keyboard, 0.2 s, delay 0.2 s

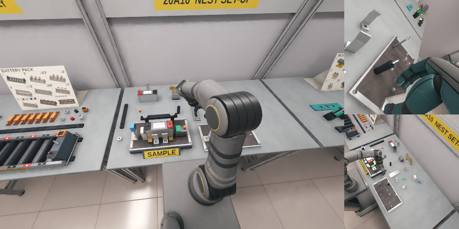R 167 533 399, 2 99 -15, 100 -2 -2, 38, tips 12 14 104, 18 65 105, 4 65 105. Base. Head -6 53. Camera 691, 0 80 61, 100 0 0

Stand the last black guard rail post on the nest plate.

> a28 f14 w33 i2 q2 j1
